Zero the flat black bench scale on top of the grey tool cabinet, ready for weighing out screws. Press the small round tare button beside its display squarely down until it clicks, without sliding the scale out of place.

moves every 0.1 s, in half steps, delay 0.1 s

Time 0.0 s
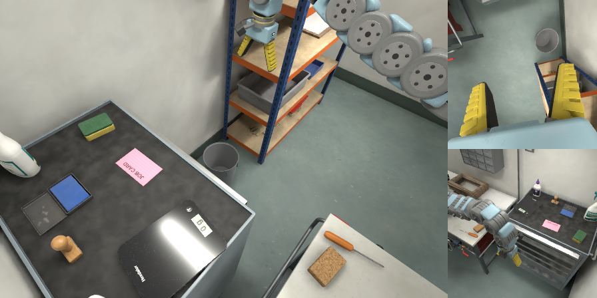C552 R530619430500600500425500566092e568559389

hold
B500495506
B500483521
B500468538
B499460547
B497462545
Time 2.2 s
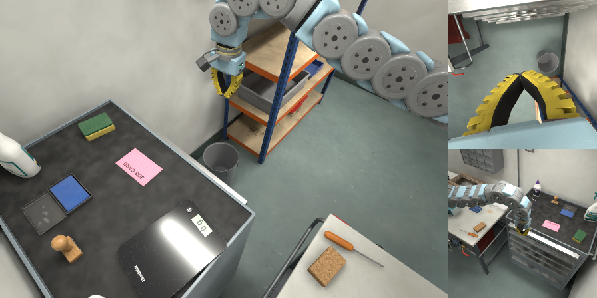C552 R503621389499600498415500553000e554561364

R474510398
R476512399497500503500
R473514396e492512447
R474516398496500502500e489512452
R475518401
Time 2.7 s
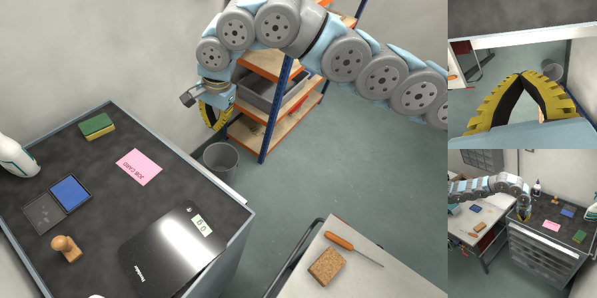C552 R496625360498600497415500553000e553562348

R473520399497500503500
R476524399497500503500
R476524402
R473526405497500503500
R475530412496500504500
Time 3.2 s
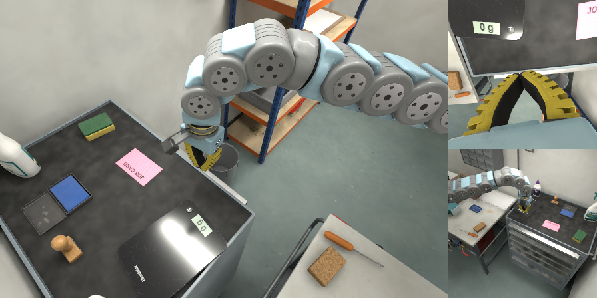C552 R489632329498600496415500553000e547563333

R479532429
R484532447
R490522472496500502500
R493506490
hold
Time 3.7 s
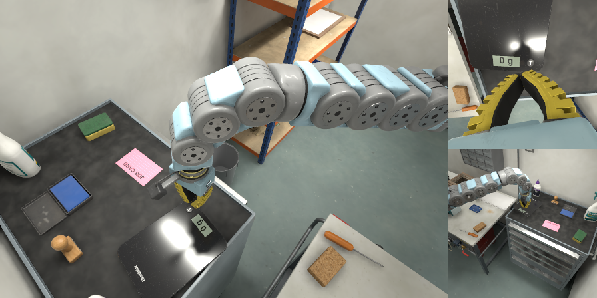C552 R486640314497600494415500553000e543569330

hold
hold
R500500500
R496508502499500501500
R487528505497500503500
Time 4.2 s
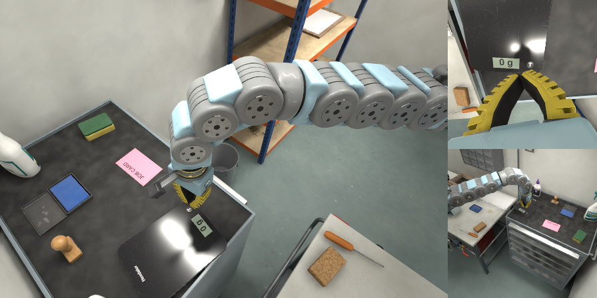C552 R485640314496600493415500553000e543569330

R482546508494500503500
R483552506493500505500
R489550503493500505500
R493544502
R496536502
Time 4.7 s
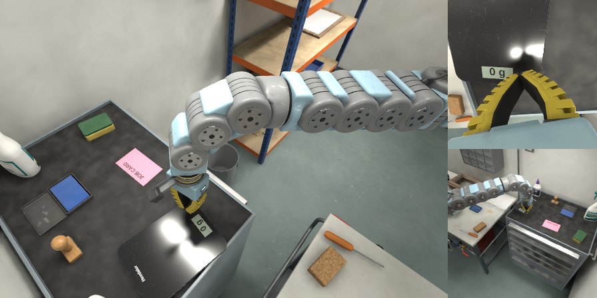C552 R481651315493599489415500553000e541579335

R499526499
R499520499
R500518500
R499514501
hold
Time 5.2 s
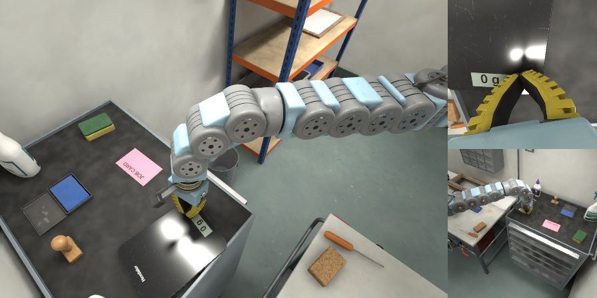C552 R481657315493599489415500553000e541583335

hold
R503484500
R503456500500500500540
R507424501500500500540
R514402505501500499540
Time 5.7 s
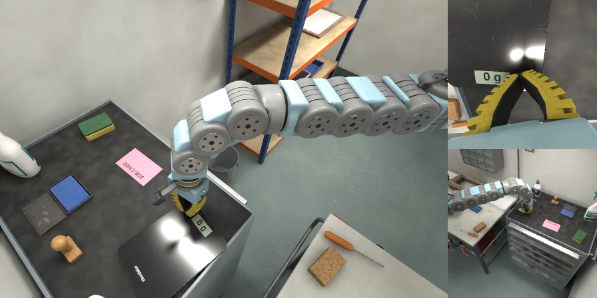C552 R481651316493599488415500553012e542577333

R526398505501500499540e529398483
R533412509501500499540e532402486
R537424507501500499532e529446486
R527446506503500497500e522500485
R516478506e509516490
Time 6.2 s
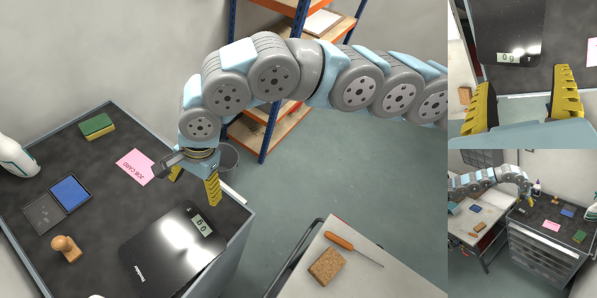C552 R488627317492599488415500553092e551562329

Re500506497
hold
R500500503
hold
hold
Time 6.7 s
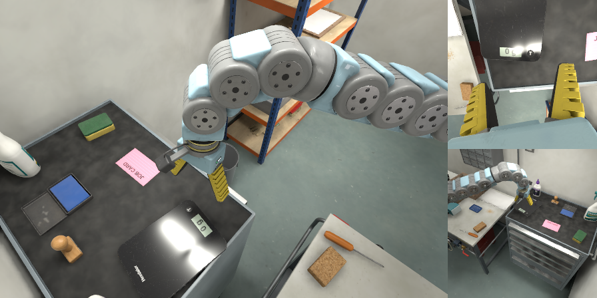C552 R489626318493599489415500553092e551563329

hold
hold
hold
hold
hold
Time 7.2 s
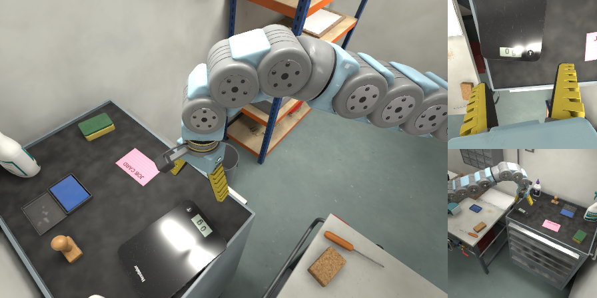C552 R489626318493599489415500553092e550563329

hold
hold
hold
hold
hold
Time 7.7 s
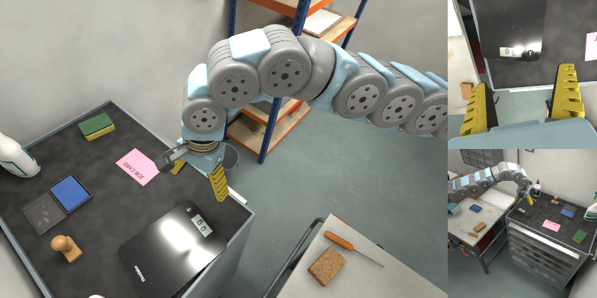C552 R489626318493599489415500553092e550563329

done
